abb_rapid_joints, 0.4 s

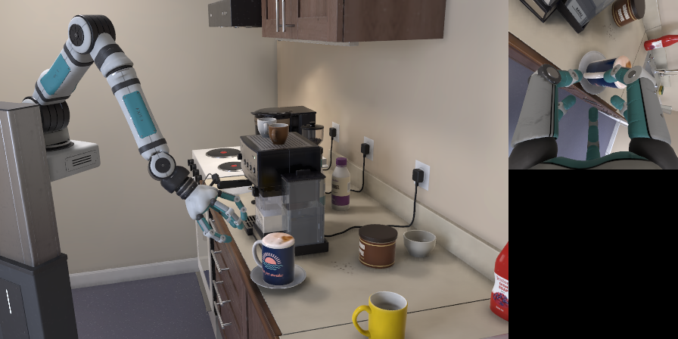R joints 93 42 110 -53 -26 111, 114 -655 1048, 32 -66 -68, -84 -53 12, 64, tips 0 -40 147, 37 -12 146, 23 32 146, -23 32 147, -37 -12 147. Torso joints 857. Camera -913 -1355 1575, 82 50 -28, 52 -86 -3
MoveAbsJ [92.9,42.1,110.3,-53.5,-25.7,110.9], vmax, fine, tool0;
g_MoveTo 63.7;
Set_thumb [0.0,-40.4,146.7];
Set_index [37.4,-12.1,146.2];
Set_middle [23.0,31.9,146.2];
Set_ring [-23.2,32.3,146.6];
Set_little [-37.5,-12.3,146.7];
Set_torso [857.1];

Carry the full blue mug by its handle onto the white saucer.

MoveAbsJ [94.3,35.7,115.3,-58.3,-25.4,114.7], vmax, fine, tool0;
g_MoveTo 82.2;
Set_thumb [0.0,-49.4,146.8];
Set_index [46.1,-15.2,146.2];
Set_middle [29.0,39.9,146.2];
Set_ring [-29.2,39.3,146.6];
Set_little [-46.2,-15.1,146.7];
